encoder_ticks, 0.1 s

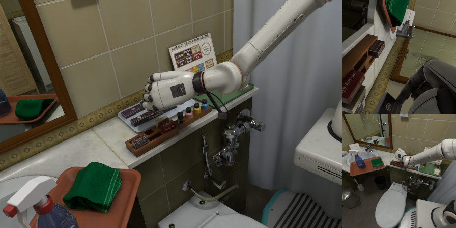R joints -48 9 125 48 -39 -89, 596 396 129, 90 -18 -39, 23 97 8, 27, tips 22 33 176, 22 99 178, 9 64 89, -15 61 79, -31 60 72. Torso joints 390. Base. Camera -34 878 577, 63 -55 -55, -71 -69 -12
1505,2155,3468,2594,1603,1036,27,22,33,176,22,99,178,9,64,89,-15,61,79,-31,60,72,390,0,0,2048

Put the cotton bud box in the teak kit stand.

1446,2200,3493,2635,1415,1068,12,22,44,174,23,88,176,9,64,89,-15,62,79,-31,60,72,390,0,0,2048
